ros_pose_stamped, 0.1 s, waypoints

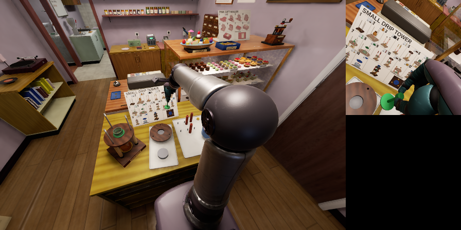R 564 -10 362, 1 8 -100, 100 -1 0, 2, tips 15 34 124, 16 58 125, 7 45 63, -10 43 55, -22 42 51. Base. Camera 20 129 774, 68 -22 -70, -30 -95 0
pose: {position: {x: 0.5639, y: -0.0098, z: 0.3619}, orientation: {x: -0.710, y: -0.703, z: -0.031, w: 0.027}}
gripper: {position: 0.0022}
thumb: {thumb_x: 0.0152, thumb_y: 0.0342, thumb_z: 0.1239}
index: {index_x: 0.0158, index_y: 0.0577, index_z: 0.1253}
middle: {middle_x: 0.0068, middle_y: 0.0451, middle_z: 0.0626}
ring: {ring_x: -0.0102, ring_y: 0.0433, ring_z: 0.0555}
little: {little_x: -0.0219, little_y: 0.0420, little_z: 0.0507}
base: {forward: 0.0000, left: 0.0000, turn_left: 0.000}

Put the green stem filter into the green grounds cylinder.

pose: {position: {x: 0.5611, y: 0.0785, z: 0.3950}, orientation: {x: -0.709, y: -0.704, z: -0.026, w: 0.026}}
gripper: {position: 0.0008}
thumb: {thumb_x: 0.0162, thumb_y: 0.0451, thumb_z: 0.1204}
index: {index_x: 0.0176, index_y: 0.0471, index_z: 0.1215}
middle: {middle_x: 0.0067, middle_y: 0.0451, middle_z: 0.0625}
ring: {ring_x: -0.0103, ring_y: 0.0436, ring_z: 0.0552}
little: {little_x: -0.0215, little_y: 0.0418, little_z: 0.0512}
base: {forward: 0.0001, left: 0.0004, turn_left: 0.000}
